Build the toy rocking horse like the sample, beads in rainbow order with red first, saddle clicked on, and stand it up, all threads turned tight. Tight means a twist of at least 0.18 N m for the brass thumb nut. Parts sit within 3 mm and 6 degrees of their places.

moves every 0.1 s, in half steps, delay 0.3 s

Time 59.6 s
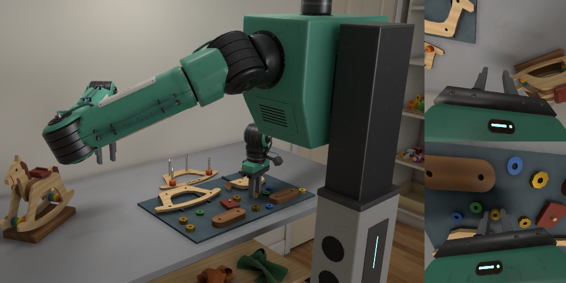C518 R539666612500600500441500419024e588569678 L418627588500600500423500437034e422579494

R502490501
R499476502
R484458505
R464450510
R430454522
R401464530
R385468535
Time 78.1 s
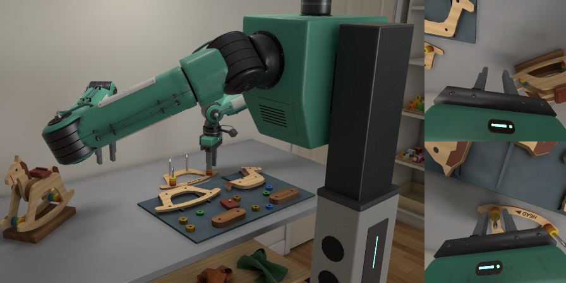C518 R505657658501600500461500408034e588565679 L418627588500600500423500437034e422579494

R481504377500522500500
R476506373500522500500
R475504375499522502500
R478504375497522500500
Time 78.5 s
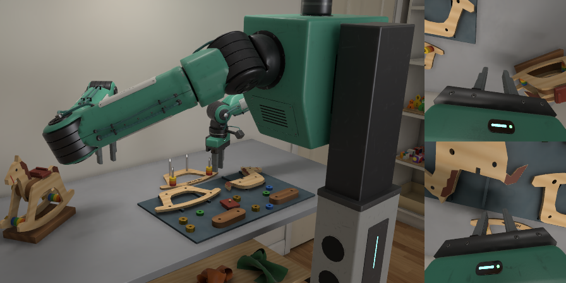C518 R507655638500600500452500412034e582569676 L418627588500600500423500437034e422579494

R479504373498524499500
R476504373500524500500
R478504375500522500500
R478504380499522502500
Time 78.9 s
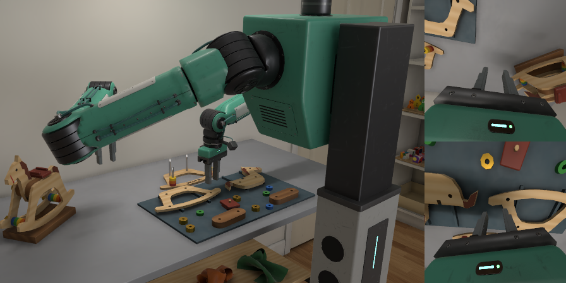C518 R501656612501600500438500421034e568576668 L418627588500600500423500437034e422579494

R480504389499520502500
R484502415500516500500
R493502444500510500500
R498502473
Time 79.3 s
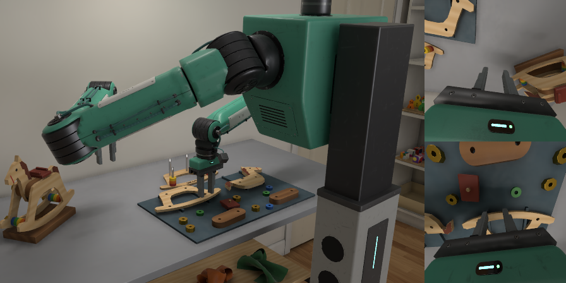C518 R496656587501600500426500432034e554584654 L418627588500600500423500437034e422579494

hold
hold
hold
hold
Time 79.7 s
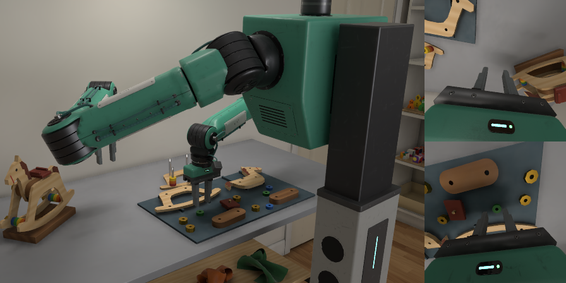C518 R494657576501600500422501437034e549586649 L418627588500600500423500437034e422579494

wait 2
R500508500
R499516502
R497526500
R497532500
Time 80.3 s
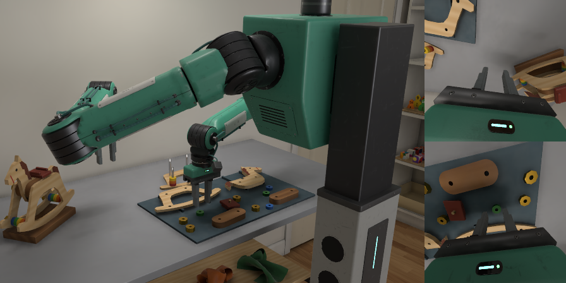C518 R494657576501600500422500437034e549587649 L418627588500600500423500437034e422579494

R499532502
R500528500
R502520501
R503514500
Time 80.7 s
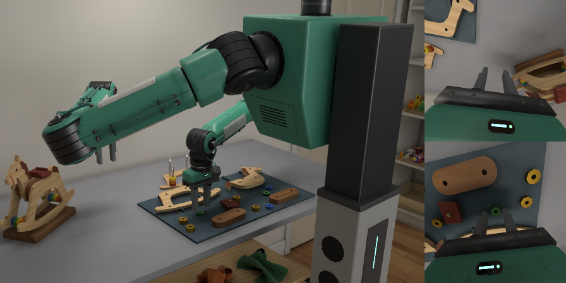C518 R493662577501600500422500437034e550589647 L418627588500600500423500437034e422579494

hold
hold
R502500501500500500480
hold
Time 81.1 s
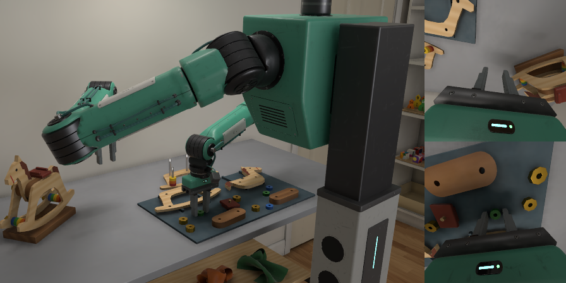C518 R493666577501600500422500437034e550590647 L418627588500600500423500437034e422579494

hold
hold
hold
hold
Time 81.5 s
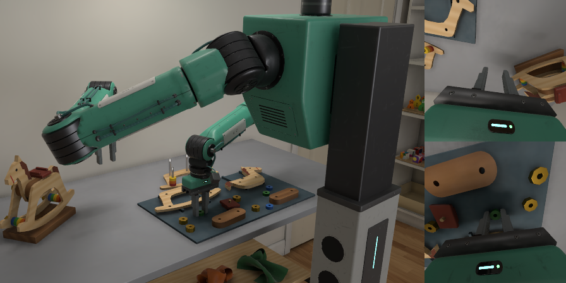C518 R493666577501600500422500437023e550590647 L418627588500600500423500437034e422579494

R501490498
R500474503
R494456518
R485448539
R471448571
R459456597
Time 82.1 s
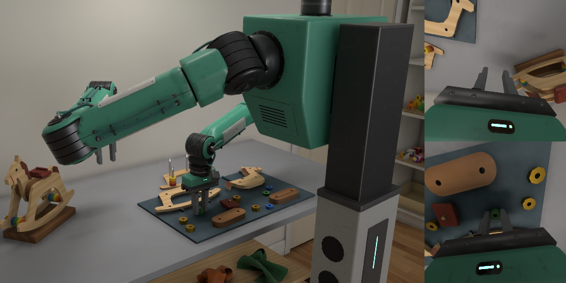C518 R493663577501600500422500437023e550589647 L418627588500600500423500437034e422579494

R451462613
R450464618
R448468621
R448474621
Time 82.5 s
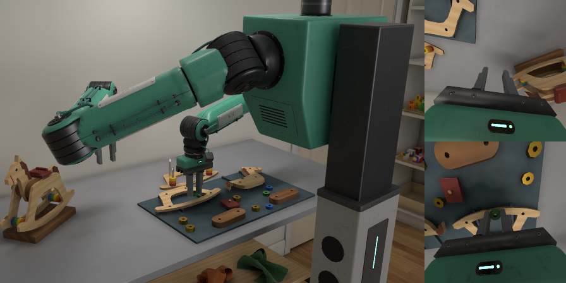C518 R485652593501600500422500437023e552578657 L418627588500600500423500437034e422579494

R451484616
R454494609
R466502584
R477502556
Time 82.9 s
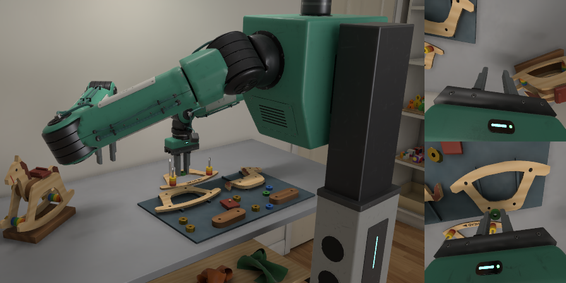C518 R474646618501600499422500437023e554571662 L418627588500600500423500437034e422579494

R491502526
hold
hold
hold
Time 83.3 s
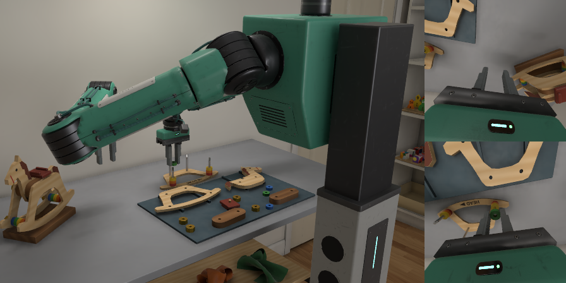C518 R468645633501600499422500437023e553569662 L418627588500600500423500437034e422579494

hold
hold
hold
R503504500
R503508500
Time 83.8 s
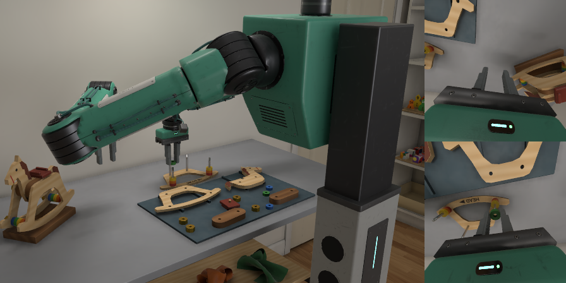C518 R467646634501600500422500437023e553569662 L418627588500600500423500437034e422579494

R503516500
R503522500500500503500
R503524500
R503522500
R503518500
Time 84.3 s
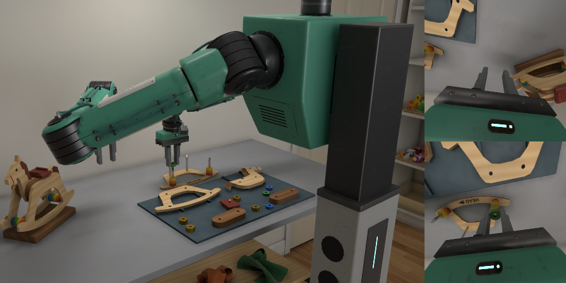C518 R467648634500600500422500437023e553570661 L418627588500600500423500437034e422579494

R503514500
hold
hold
hold
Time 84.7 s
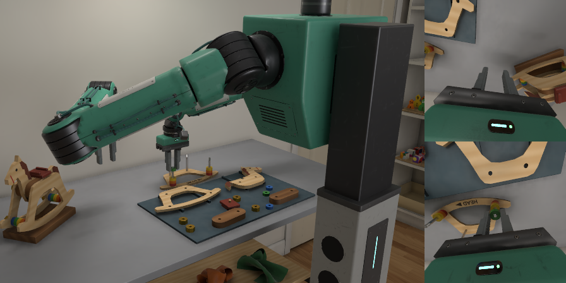C518 R467652634500600500422500437023e553572661 L418627588500600500423500437034e422579494

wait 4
R503506500
R503516500
R503526500
R503528500
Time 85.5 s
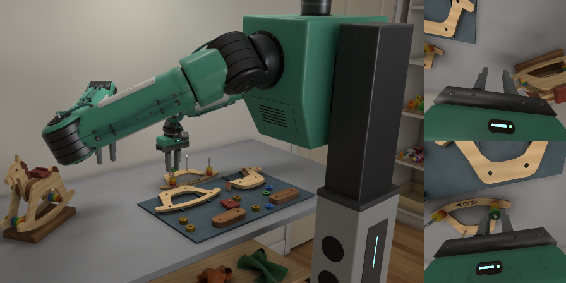C518 R467653635500600500422500437023e553573660 L418627588500600500423500437034e422579494

R503522500
R503514500500500500510
hold
hold
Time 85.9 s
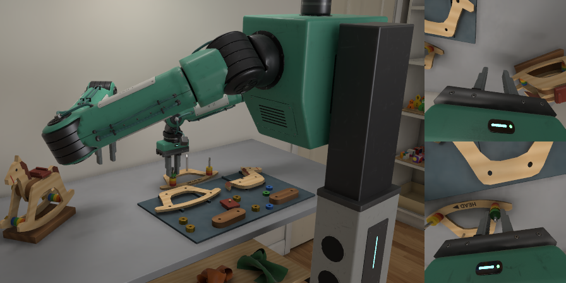C518 R467658635500600500422500437023e553575659 L418627588500600500423500437034e422579494

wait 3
R508492493e502502501
R517484485
R540480468
R562480455
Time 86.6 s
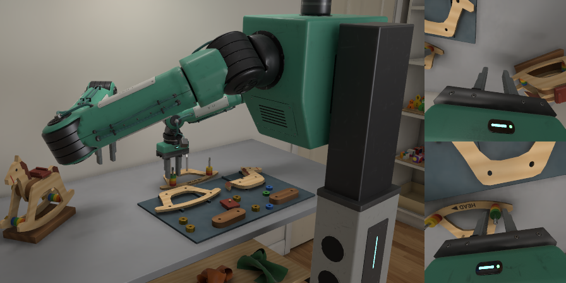C518 R467658634500600500422500437033e553576659 L418627588500600500423500437034e422579494

R594490453
R618498462
R635506472
R640508479
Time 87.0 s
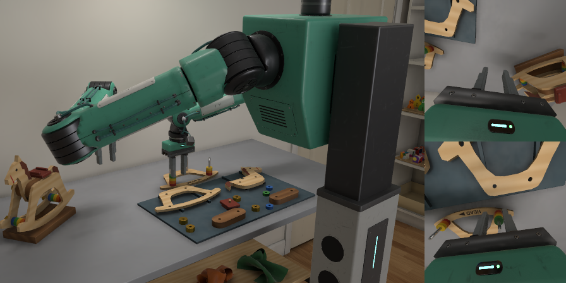C518 R477654627499600500422500437033e561575665 L418627588500600500423500437034e422579494

R641510480
R640510479
R640510479
R639508480
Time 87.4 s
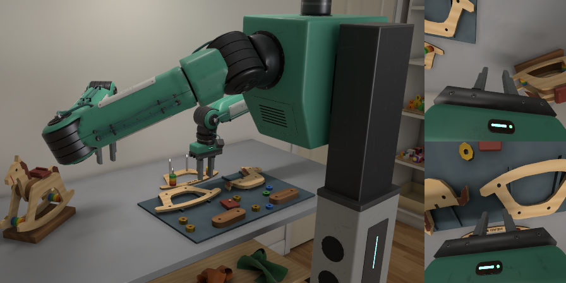C518 R500654622499600500422499437033e575575671 L418627588500600500423500437034e422579494

R637508482
R627510482
R597508486
R563506490
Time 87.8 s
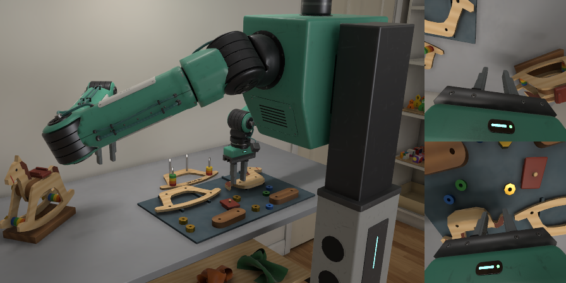C518 R532656617499600500422499437033e602576677 L418627588500600500423500437034e422579494

R531504496
hold
hold
hold
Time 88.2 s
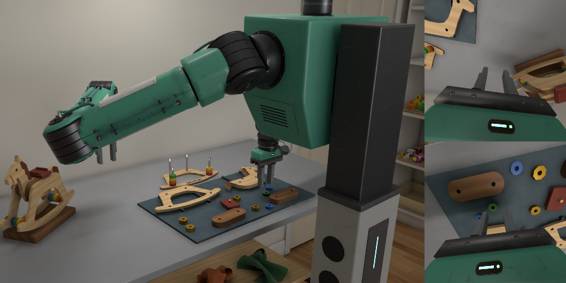C518 R550657614499600500422499437033e613576677 L418627588500600500423500437034e422579494

hold
hold
R501502498
R501504498
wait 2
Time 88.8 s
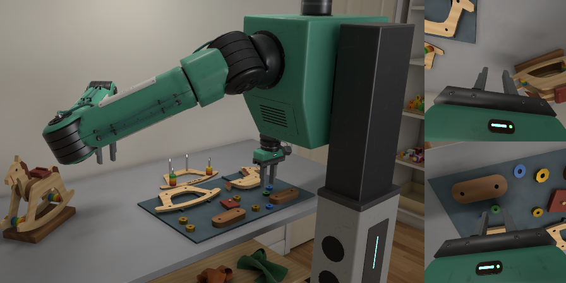C518 R550657615500600500422500437033e613576677 L418627588500600500423500437034e422579494

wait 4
R500508500
R499516502
R499526502
R499532502
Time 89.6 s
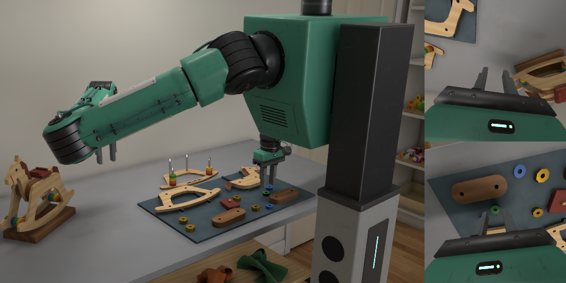C518 R550657615500600500422500437033e613576677 L418627588500600500423500437034e422579494

R502532501
R502528501
R501520498
R501514498
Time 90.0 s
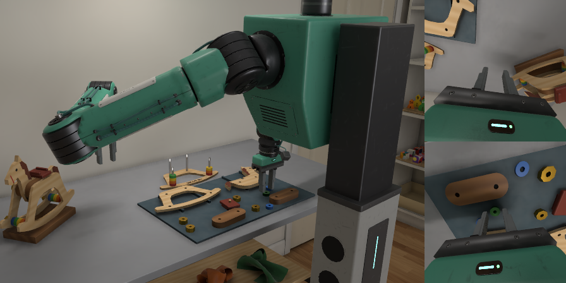C518 R550663615500600500422500437033e613579676 L418627588500600500423500437034e422579494

hold
hold
R501502498501500498481
hold
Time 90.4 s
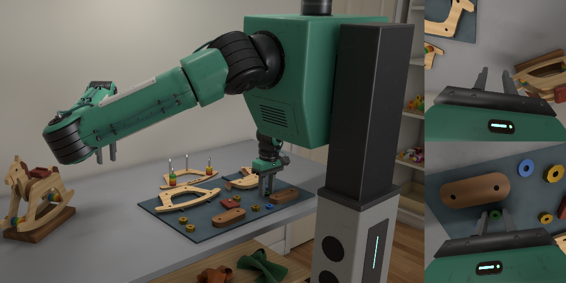C518 R550666615500600500422500437033e613580676 L418627588500600500423500437034e422579494

hold
hold
hold
hold
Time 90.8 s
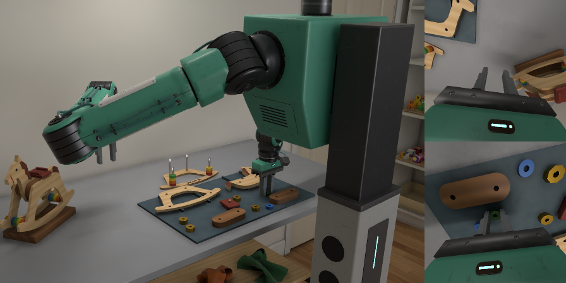C518 R550666615501600500422501437022e612580676 L418627588500600500423500437034e422579494

R502490501500500500490
R500476503
R491460508
R479452521
R456452542
R435460561
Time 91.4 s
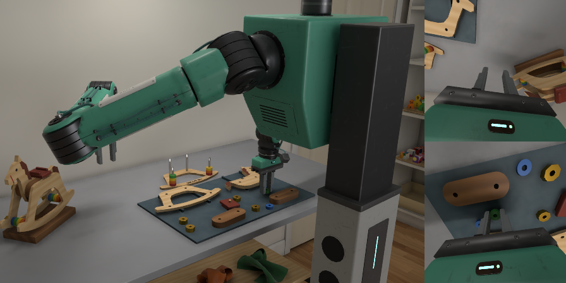C518 R549661616501600500422501437022e612578677 L418627588500600500423500437034e422579494

R421468573
R416470577
R415470578500500503500
R416470580
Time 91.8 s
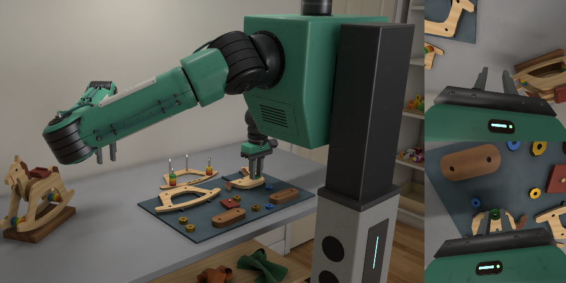C518 R536652627501600500422501437022e607570680 L418627588500600500423500437034e422579494

R417476582
R415482581
R418490578
R422498572
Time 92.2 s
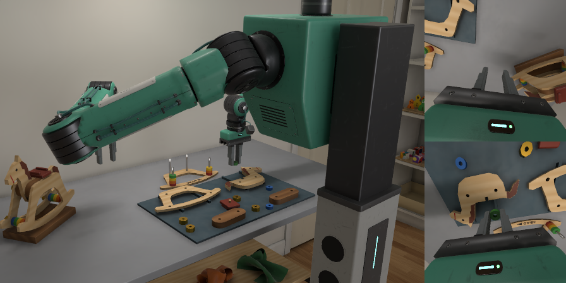C518 R518646644500600500422500437022e599565681 L418627588500600500423500437034e422579494

R442502556
R463504535
R485504516
hold
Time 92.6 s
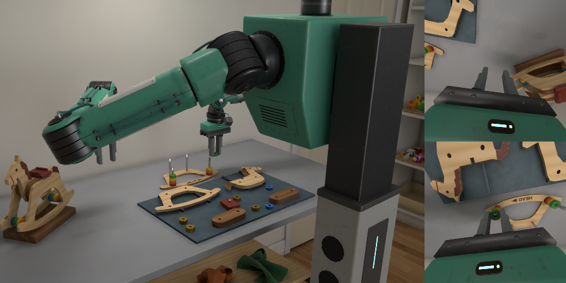C518 R502645659500600499422500437022e589563680 L418627588500600500423500437034e422579494

hold
hold
hold
hold
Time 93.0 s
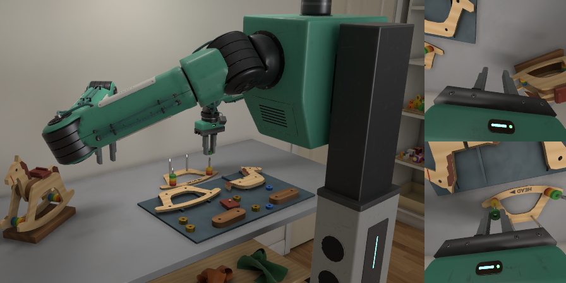C518 R500645661500600500422500437022e587564679 L418627588500600500423500437034e422579494

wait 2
R503504500
R503508500
R504512498
R504516498
R503518500
R501520498
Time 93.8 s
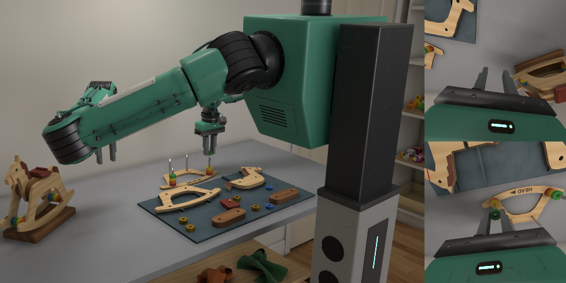C518 R500646661500600500422500437022e587564679 L418627588500600500423500437034e422579494

R501520498
R503518500
R503514500
R503510500
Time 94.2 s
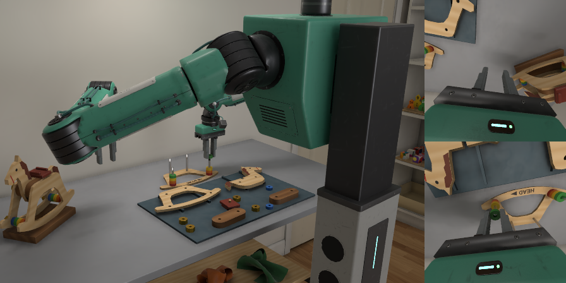C518 R500650661500600500422500437022e587566678 L418627588500600500423500437034e422579494

hold
hold
hold
hold
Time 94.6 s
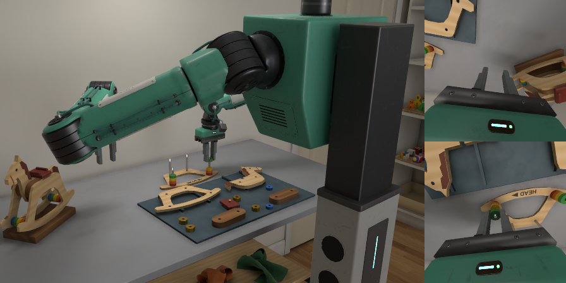C518 R500652661500600500422500437022e587567678 L418627588500600500423500437034e422579494

R501508498
R501518498
R503526500
R502528501
R503524500
R501514498500500500512
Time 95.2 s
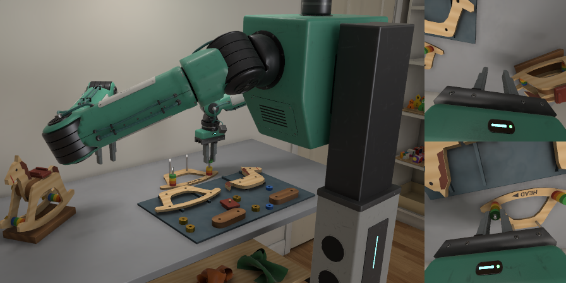C518 R500655661500600500422500437022e586569677 L418627588500600500423500437034e422579494

R503506500
hold
hold
hold
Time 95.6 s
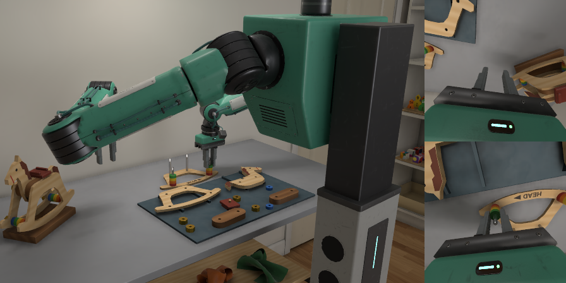C518 R500658661500600500422500437034e586570677 L418627588500600500423500437034e422579494

hold
R508492493
R516484482
R533480457e517480511
R551482433500502500500e527484511
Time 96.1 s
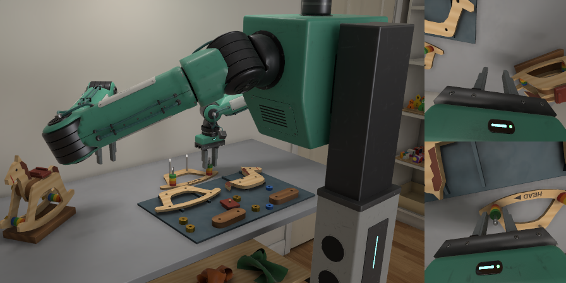C518 R501658661500600500422500437034e586570677 L418627588500600500423500437034e422579494

R567488413500506500500
R575498396500510500500
R579506387500512500500
R579508384498514499500
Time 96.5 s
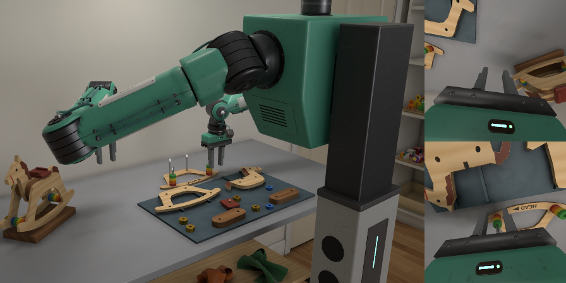C518 R510654648500600500421500438034e592568679 L418627588500600500423500437034e422578494

R578508386498514499500
R579508384498514499500
R579508384500514500500
R579508384500514500500
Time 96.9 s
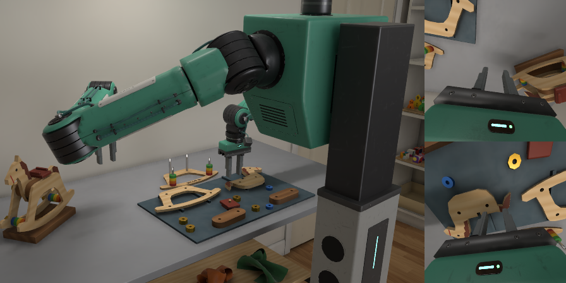C518 R526655625500600500416500446034e597574678 L418627588500600500423500437034e422578494

R575510389500512500500
R569508397498512499500
R554506420498510499500
R536504450500506500500
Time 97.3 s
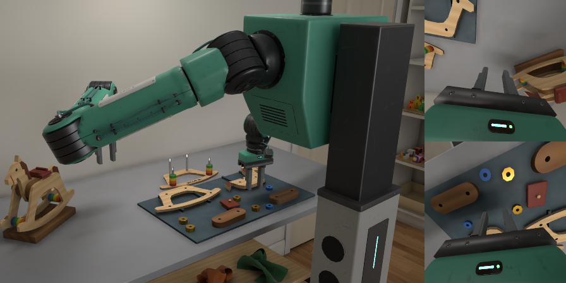C518 R542656601500600501411500455034e598585673 L418627588500600500423500437034e422578494

R518504476
hold
hold
R503502500
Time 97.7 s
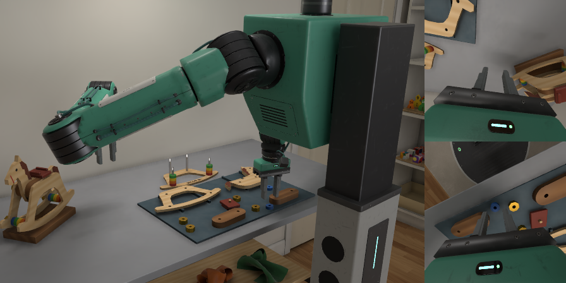C518 R550657589500600500409500459034e597592668 L418627588500600500423500437034e422578494

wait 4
R502510501
R500518503
R500526503
R500532503
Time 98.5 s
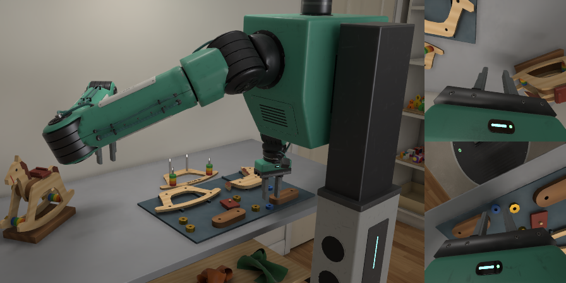C518 R550657589500600500409500459034e597593668 L418627588500600500423500437034e422578494

R502532501
R502528501
R501520498
R501514498
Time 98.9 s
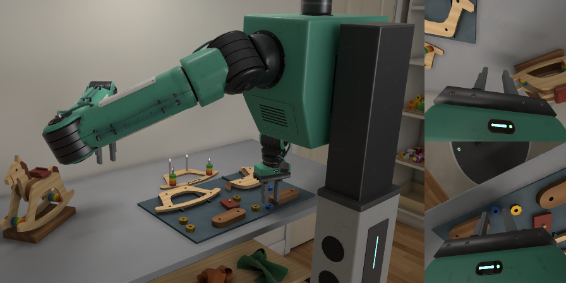C518 R550662589501600500409501459034e598594667 L418627588500600500423500437034e422579494

hold
hold
R502502501500500500480
hold
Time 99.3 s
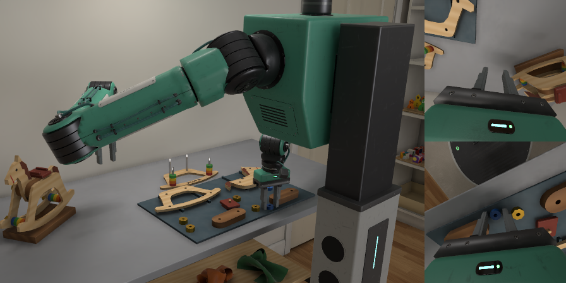C518 R550666589500600500409501459034e598595666 L418627588500600500423500437034e422578494

hold
hold
hold
hold
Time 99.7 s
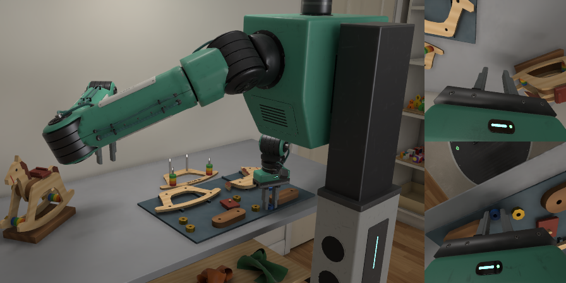C518 R549666590501600500409501459023e598595666 L418627588500600500423500437034e422578494

R503488500
R500474500500500500490
R483460509
R461452521
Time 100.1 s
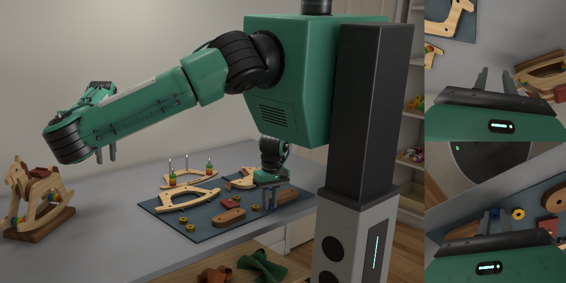C518 R550665590501600500409501459022e598595666 L418627588500600500423500437034e422579494

R430456539
R404468553
R388476560
R384478562
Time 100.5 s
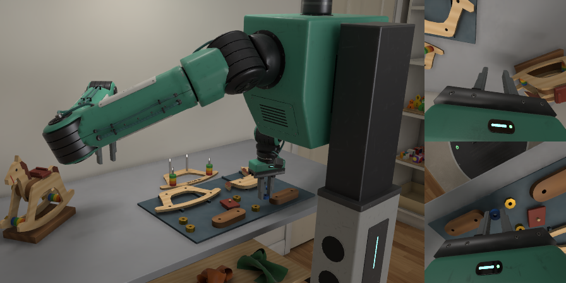C518 R544657593501600500409501459022e595591668 L418627588500600500423500437034e422578494

R383478564
R382478566
R383478567
R382478566
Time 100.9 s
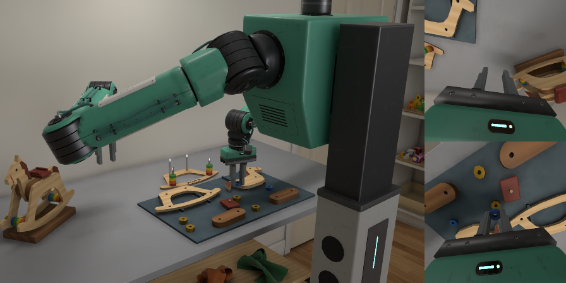C518 R517651607501600500409501459022e582581671 L418627588500600500423500437034e422578494

R382480566
R385484565
R389492563
R395500558
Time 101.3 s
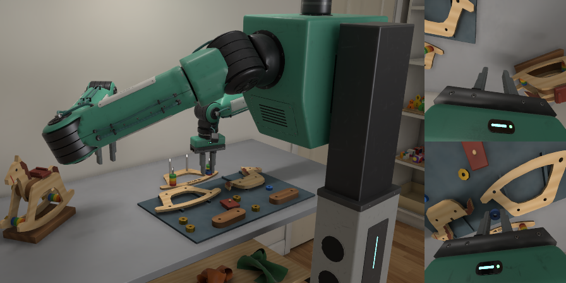C518 R492646621501600500409501459022e569575669 L418627588500600500423500437034e422578494

R420504545
R450504529
R479504514
hold
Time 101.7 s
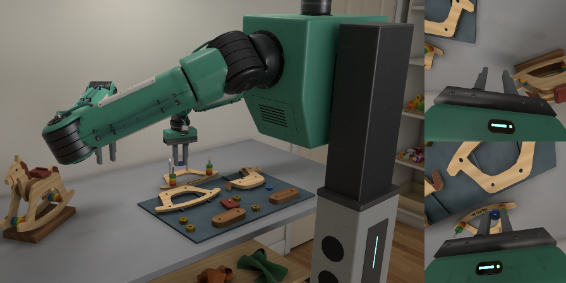C518 R470645633501600500409501459022e556572663 L418627588500600500423500437034e422578494

hold
R504502501
hold
hold
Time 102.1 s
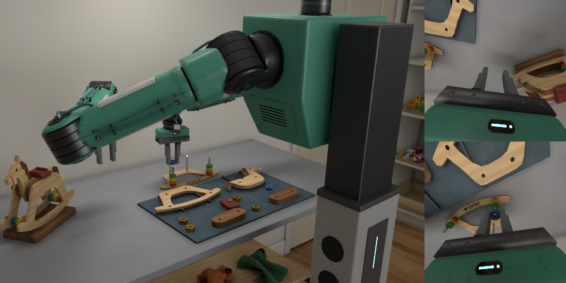C518 R467646635500600500409500459022e554572661 L418627588500600500423500437034e422578494

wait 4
R500504500
R500508500
R503512500
R503516500
R503518500
